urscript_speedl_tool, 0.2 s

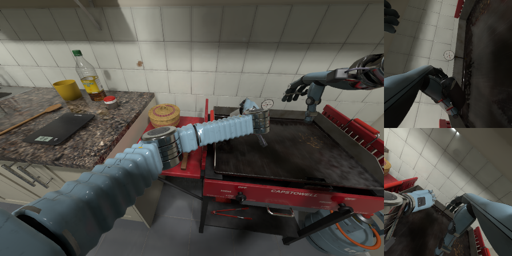R 342 208 369, 0 100 0, 11 0 99, 108, tips 16 23 126, 25 155 127, 7 155 127, -11 156 122, -28 156 103. L 238 354 526, -41 75 51, -65 15 -75, 78, tips 16 -43 129, 25 -137 127, 7 -137 127, -11 -131 122, -27 -134 106. Camera 1288, 0 63 78, 100 0 0

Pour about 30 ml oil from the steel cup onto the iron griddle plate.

speedl(in_tool([0.000, 0.000, 0.000, 0.00, 0.00, 0.00]), a=5) # right
rq_move(0) # right
set_thumb([0.000, 0.000, 0.000]) # right
set_index([0.000, 0.000, 0.000]) # right
set_middle([0.000, 0.000, 0.000]) # right
set_ring([0.000, 0.000, 0.000]) # right
set_little([0.000, 0.000, 0.000]) # right
speedl(in_tool([-0.008, -0.004, -0.026, -0.01, -0.56, 0.12]), a=5) # left
rq_move(107) # left
set_thumb([0.000, 0.000, 0.000]) # left
set_index([0.000, 0.000, 0.000]) # left
set_middle([0.000, 0.000, 0.000]) # left
set_ring([0.000, 0.000, 0.000]) # left
set_little([0.000, 0.000, 0.000]) # left
